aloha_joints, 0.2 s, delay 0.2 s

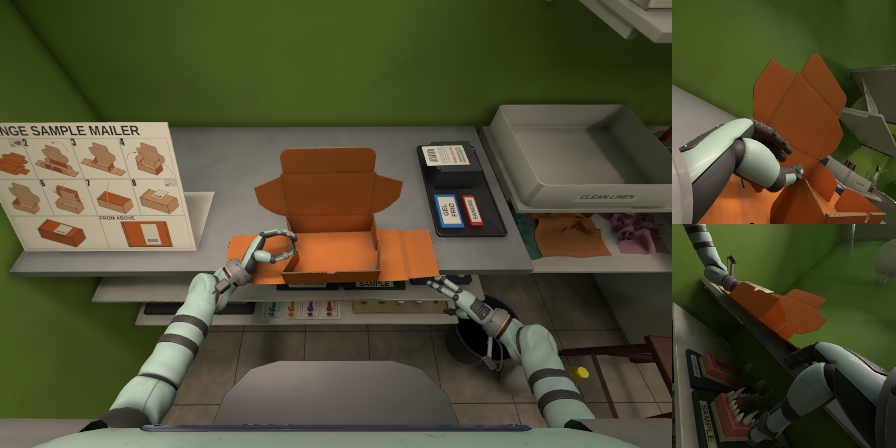R joints -10 20 0 71 140 -66 -100, 339 -251 827, 49 51 -71, 49 51 71, 81, tips 13 -10 103, 18 89 104, 3 89 105. L joints 3 11 -10 72 144 -60 -27, 412 98 947, 4 -100 -3, -97 -3 -26, 19, tips 18 -26 103, 18 -58 105, 4 -57 105. Torso joints 404. Base. Head 0 54. Camera 67 -2 1525, 57 0 -82, 0 -100 0
[0.045, 0.200, -0.169, 1.252, 2.517, -1.054, -0.471, 0.23, 0.018, -0.026, 0.103, 0.018, -0.058, 0.105, 0.004, -0.057, 0.105, -0.181, 0.344, 0.004, 1.240, 2.440, -1.159, -1.748, 1.00, 0.013, -0.010, 0.103, 0.018, 0.089, 0.104, 0.003, 0.089, 0.105, 0.404, 0.000, 0.000, 0.000, 0.000, 0.951]

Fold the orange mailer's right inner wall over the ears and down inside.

[0.047, 0.200, -0.165, 1.237, 2.522, -1.064, -0.475, 0.39, 0.006, -0.014, 0.105, 0.018, -0.058, 0.105, 0.002, -0.060, 0.106, -0.238, 0.417, -0.018, 1.492, 2.390, -1.076, -1.586, 1.00, 0.013, -0.009, 0.103, 0.018, 0.090, 0.105, 0.003, 0.089, 0.105, 0.404, 0.000, 0.000, 0.000, 0.000, 0.951]
